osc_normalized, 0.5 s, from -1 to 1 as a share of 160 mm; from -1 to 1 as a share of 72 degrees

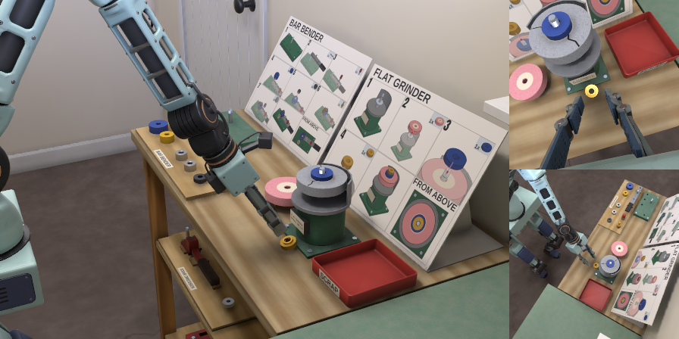R 546 -14 82, 52 -2 -86, -8 -100 -2, 45. Base. Camera 47 -1066 798, 36 81 -46, 91 -41 -2

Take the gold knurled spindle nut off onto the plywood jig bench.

[0.054, 0.037, -0.195, -0.018, -0.172, 0.013, 0.24, 0.000, 0.000, 0.000]
